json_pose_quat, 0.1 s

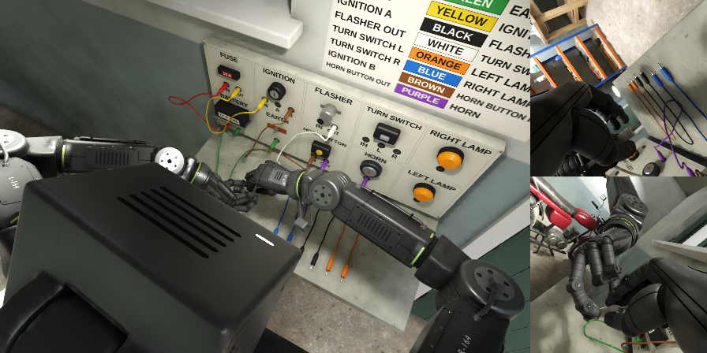R 426 140 177, 6 48 -88, -9 88 47, 4, tips 12 29 104, 20 45 105, 5 46 105, -8 35 47, -18 34 43. L 418 149 161, 76 -52 -39, 64 71 30, 21, tips 12 -22 104, 20 -56 106, 5 -56 105, -9 -34 53, -18 -33 48. Base. Camera 79 -82 868, 47 26 -84, 48 -88 -1
{"right": {"position": [0.426, 0.140, 0.177], "rotation": [0.039, -0.038, 0.968, 0.245], "gripper": 0.004, "thumb": [0.012, 0.029, 0.104], "index": [0.020, 0.045, 0.105], "middle": [0.005, 0.046, 0.105], "ring": [-0.008, 0.035, 0.047], "little": [-0.018, 0.034, 0.043]}, "left": {"position": [0.418, 0.149, 0.161], "rotation": [0.546, 0.373, 0.747, -0.073], "gripper": 0.021, "thumb": [0.012, -0.022, 0.104], "index": [0.020, -0.056, 0.106], "middle": [0.005, -0.056, 0.105], "ring": [-0.009, -0.034, 0.053], "little": [-0.018, -0.033, 0.048]}, "base": [0.000, 0.000, 0.000]}

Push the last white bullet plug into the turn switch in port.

{"right": {"position": [0.426, 0.139, 0.177], "gripper": 0.000, "thumb": [0.013, 0.037, 0.101], "index": [0.019, 0.041, 0.103], "middle": [0.005, 0.043, 0.104], "little": [-0.018, 0.035, 0.043]}, "left": {"position": [0.416, 0.151, 0.163], "gripper": 0.022, "index": [0.019, -0.056, 0.106], "ring": [-0.009, -0.034, 0.055], "little": [-0.018, -0.033, 0.049]}}
